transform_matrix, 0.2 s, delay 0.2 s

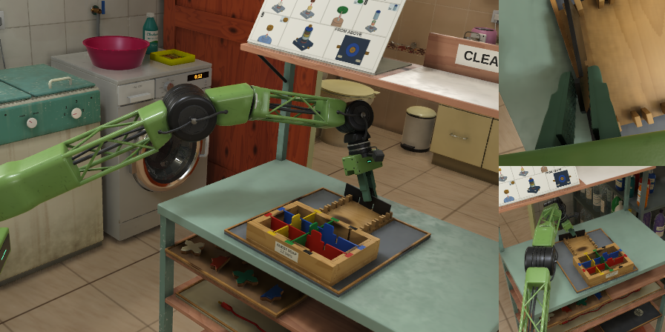R 1191 85 36, 24 -37 -90, -84 -55 0, 15. Base. Camera 610 -1364 767, 14 91 -39, 99 -13 7
matrix: 0.494 -0.837 0.237 1.191 -0.752 -0.548 -0.368 0.085 0.437 0.003 -0.899 0.036; gripper: 0.015
base: 0.000 0.000 0.000

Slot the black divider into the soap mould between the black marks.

gripper: 0.000
